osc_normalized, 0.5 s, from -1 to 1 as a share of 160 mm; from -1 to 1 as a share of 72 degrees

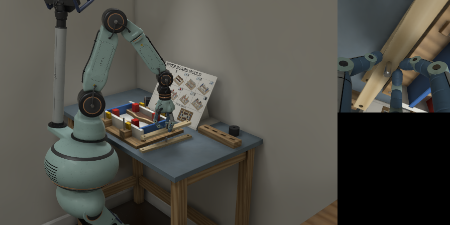R 281 -155 87, 0 -3 -100, 3 100 -3, 24, tips 0 -28 147, 11 13 142, -10 13 142. Base. Camera -956 -1598 931, 61 70 -37, 75 -66 0

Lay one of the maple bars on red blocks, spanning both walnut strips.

[0.030, 0.617, 0.273, -0.027, 0.001, 0.000, 0.87, 0.000, 0.000, 0.000, 0.000, 0.000, 0.000, 0.000, 0.000, 0.000, 0.000, 0.000, 0.000]
